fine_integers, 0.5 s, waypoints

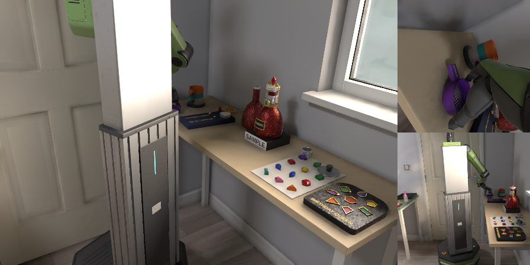R 179 -505 790, -48 3 -88, -6 -100 0, 61, tips 15 -6 124, 15 97 126, 6 43 74, -10 40 66. Base. Camera -886 739 1378, 53 -74 -41, -81 -59 2
17910,-50491,79027,-30288,902,7676,6119,1494,-580,12448,1538,9744,12625,632,4335,7423,-974,4026,6551,0,0,0

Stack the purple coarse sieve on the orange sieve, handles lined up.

17911,-50499,79039,-30289,917,7656,5109,1504,577,12536,1542,9312,12750,632,4335,7223,-974,4026,6351,0,0,0
